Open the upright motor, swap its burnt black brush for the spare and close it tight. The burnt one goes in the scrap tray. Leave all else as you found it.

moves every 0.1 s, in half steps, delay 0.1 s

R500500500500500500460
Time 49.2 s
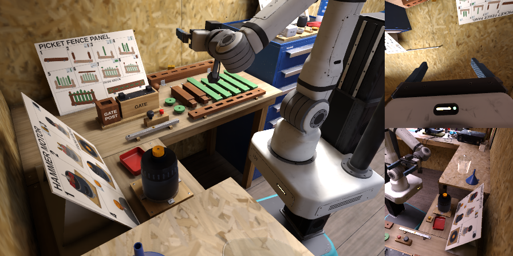C536 R506557445467506594406493467110e598509427

R496504495491502511460
R489510488478504526460
R478518476461510544460
R468530462446516560460
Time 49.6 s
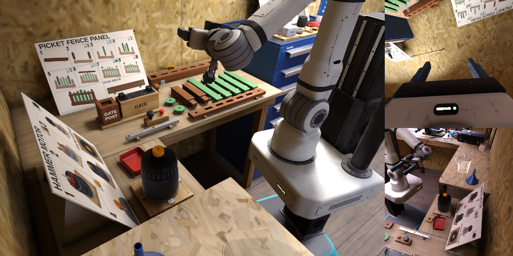C536 R505559443468513594407477471088e598509426

R459536449436522570466
R458538443433528571500
R461536440435534569500
R463536437436540568500
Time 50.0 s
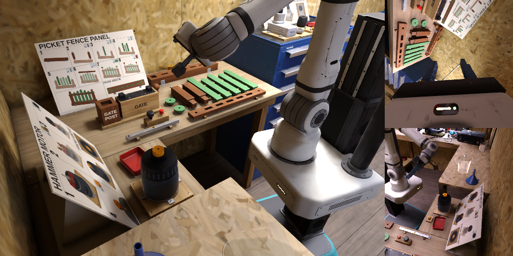C536 R497565434470536588426433503057e590509423

R464538435435544565500
R468538433437550562500
R471538432438556557500
R474540430438560553500
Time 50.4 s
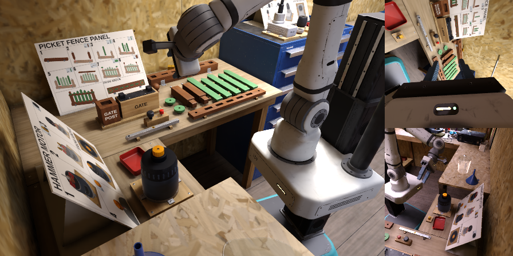C536 R489574418474564572482423562050e583509419

R479540431441564549500
R482540430442568543500
R482542430444572537500
R483544431445576533500
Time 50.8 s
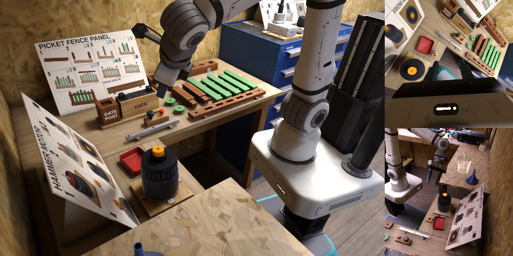C536 R484583403478583551541460582050e577510415

R489546433448582528500
R493548435450586522500
R495552439454588515500
R497556443458590508500
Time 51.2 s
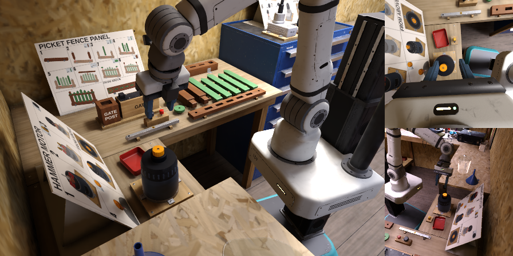C536 R481593388485595528588499548050e570512412

R501562452462596503500
R501564462463600497500
R502554475470590494500
R502538487479572496500
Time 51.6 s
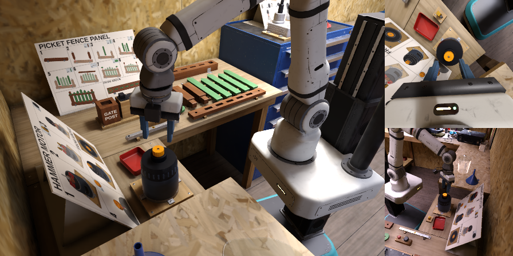C536 R481607378497600507597504478050e563514410

R502522497488546497500
hold
hold
hold
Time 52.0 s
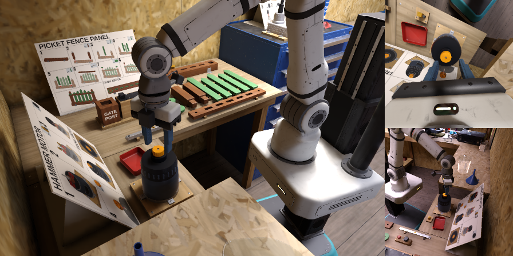C536 R481611377500600500588500452050e560515410

hold
R502502501500500500488
R498512511500504500500
R494524520
R494532516500504500500
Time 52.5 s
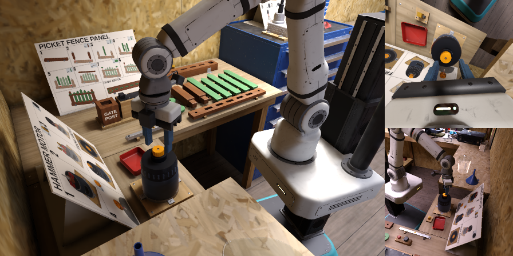C536 R481612378500600500587500451045e560515410

R499532504
R500520500
hold
hold
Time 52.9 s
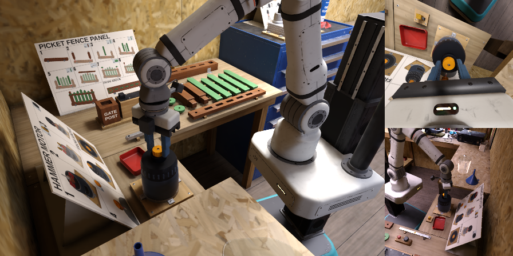C536 R481618380500600500586500449038e557516410

R502498501500500500462
hold
R500500500
hold
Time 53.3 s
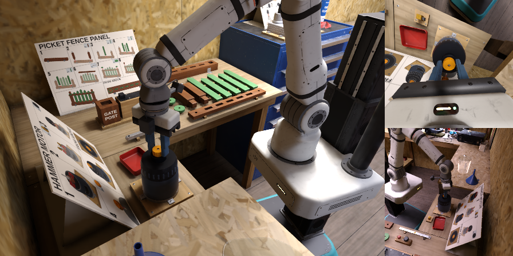C536 R481618380500600500586500449029e557516410

hold
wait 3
R498500499500450500500
R498500499500400500500
R500500500499380502500
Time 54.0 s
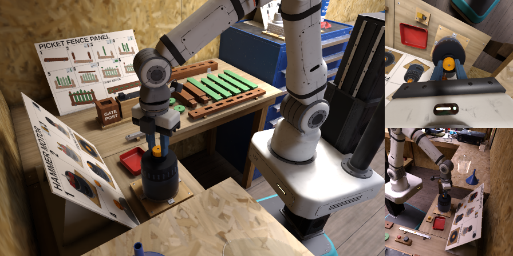C536 R481618380500600500592500462028e557516410

R500498500499378502500
R500498500500380500500
R500498500500380500500
R500498500500380500500
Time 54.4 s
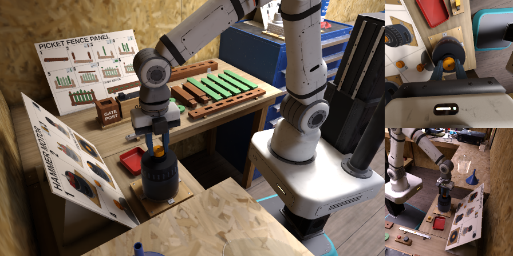C536 R481618380500600500588500548028e557516410

R500498500499378502500
R500498500499378502500
R500496500500380500500
R500496500500380500500
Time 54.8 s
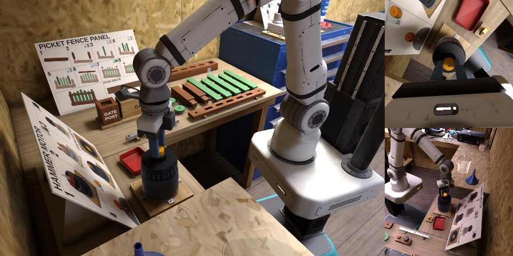C536 R481617380500600500516500599028e557516410

R500496500500380500500
R500496500500380500500
R500496500498380499500
R500496500498380499500
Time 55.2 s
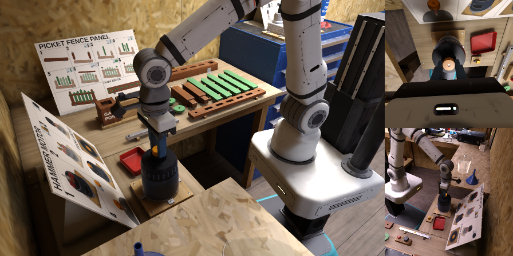C536 R481617380500600501433500575028e557516410

R500496500500380500500
R500494500500380500500
R500494500498380499500
R500494500498378499500
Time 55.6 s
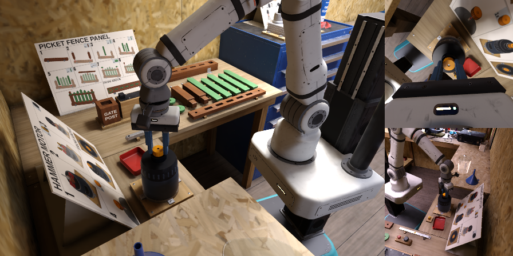C536 R481617380500600501400500495028e557515410

R500494500500378500500
R500494500500380500500
R500494500500388500500
R500494500500430500500
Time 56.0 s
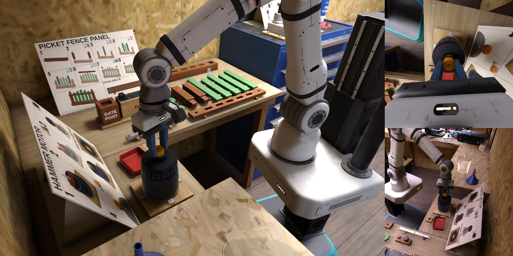C536 R481617380500600500442500418028e557515410

R500494500500474500500
hold
hold
R500494500500500500510
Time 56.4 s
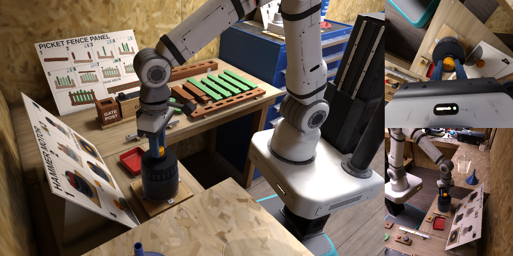C536 R481617380500600500471500404028e557515410

R500494500500500500508
hold
hold
R500502500500508500500
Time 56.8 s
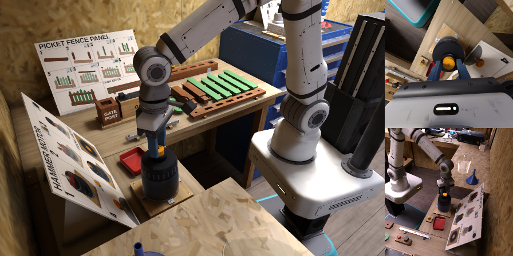C536 R481616380500600500471500404036e558515410

R500504500500550500500
R502506501500596500500
R502506501500616500500
R500502500500620500500
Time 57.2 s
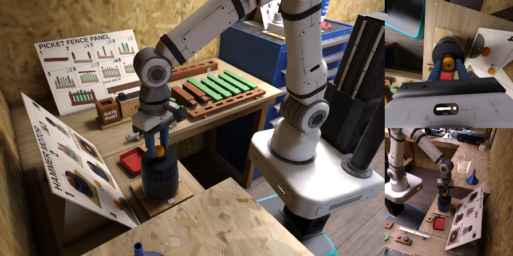C536 R481617380500600500430500428036e557515410

R500500500500620500500
R500500500500620500500
R500500500498620499500
R500498500498620499500
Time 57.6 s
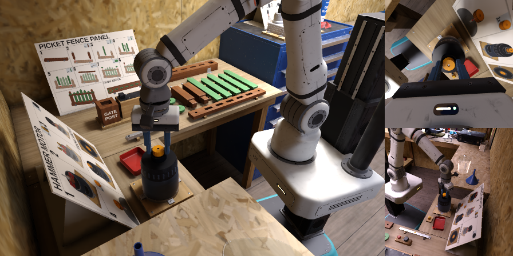C536 R481618380499600500400499510036e557515410

R500498500501620498500
R502500501501620498500
R500500500500620500500
R500500500500622500500
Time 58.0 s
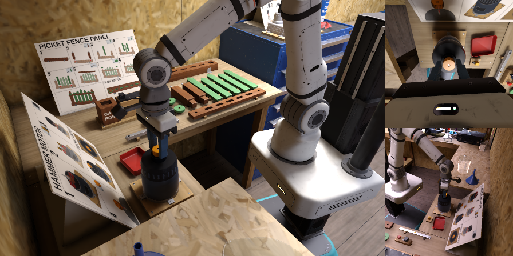C536 R481618380500600500445500584036e557516410

R500500500500620500500
R500500500500620500500
R500498500500620500500
R500498500500620500500
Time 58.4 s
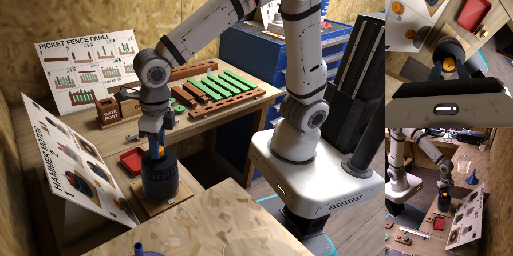C536 R481618380500600500532500595036e557516410

R500500500500620500500
R500500500500620500500
R500500500500620500500
R500500500500620500500
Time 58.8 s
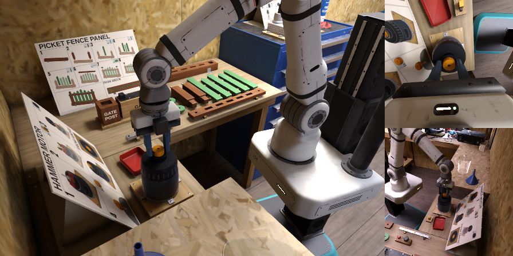C536 R481617380500600500594500534036e557516410

R502500501500620500500
R502500501500612500464
R500498500500572500500
hold
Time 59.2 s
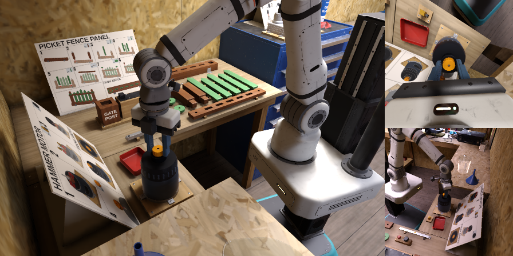C536 R481618380500600500589500454034e557516410

R500500500
R500500500499500502500
hold
R500500500500500500500
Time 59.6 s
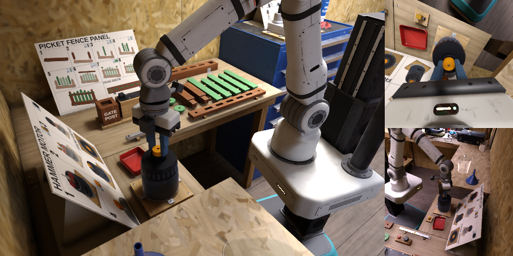C536 R481617380500600500586500449028e557515410

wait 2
R500500500500450500500
R500500500500400500500
R500498500500380500500
R500498500500380500500
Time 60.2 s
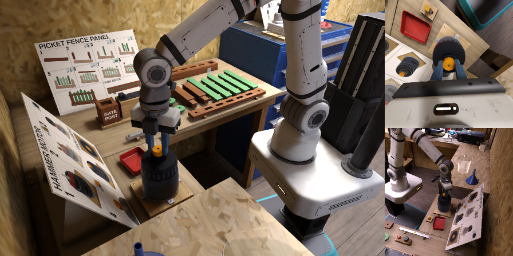C536 R481617380500600500599500483028e557515410

R500498500500380500500
R500498500500380500500
R500498500500380500500
R500498500500380500500
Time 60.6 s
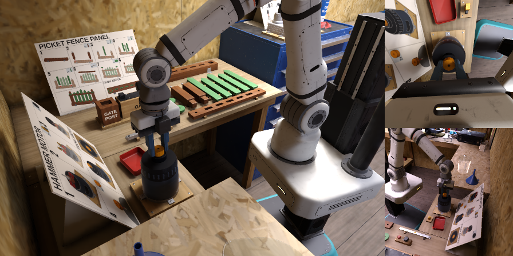C536 R481617380500600500575500567028e557516410

R500496500500380500500
R500496500500380500500
R500496500499380502500
R500496500499378502500
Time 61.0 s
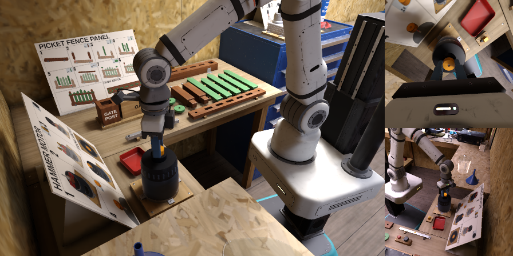C536 R481617380500600500506500600028e557516410

R500496500500378500500
R500496500500380500500
R500494500500380500500
R500494500500380500500
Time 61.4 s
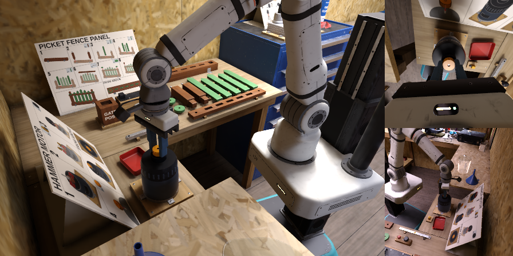C536 R481617380500600500418500558028e557515410

R500494500500380500500
R500494500500380500500
R500494500498380499500
R500494500498380499500
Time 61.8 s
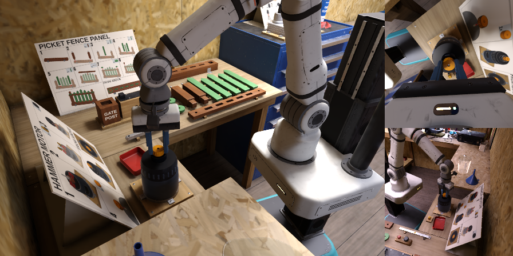C536 R481617380500600501404500472028e557515410

R500492500500380500500
R500492500500388500500
R500492500500428500500
hold
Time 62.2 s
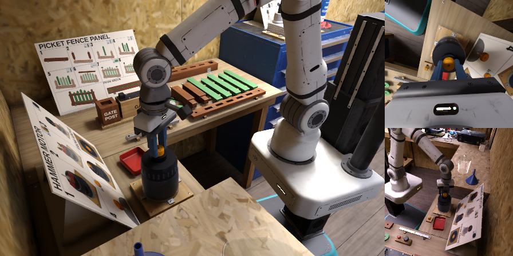C536 R481617380500600500459500409028e558515410

R500492500500496500500
hold
R500492500500500500510
R500492500500500500508
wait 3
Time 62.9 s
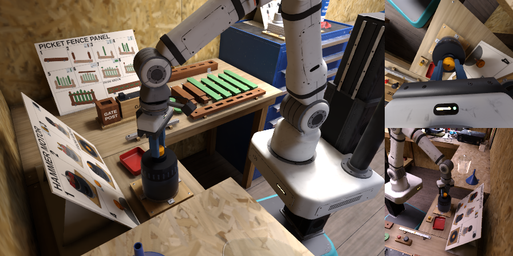C536 R481617380500600500471500404028e558515410

hold
hold
hold
R500504500500508500500
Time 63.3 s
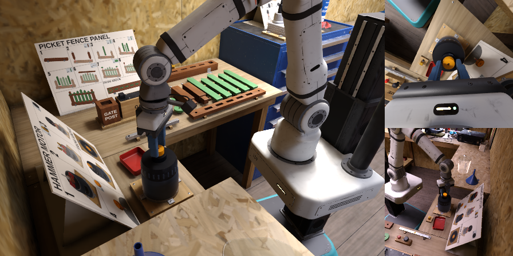C536 R481616380500600500471500404036e558515410

R502506501500550500500
R502508501500596500500
R500504500500616500500
R500500500500620500500
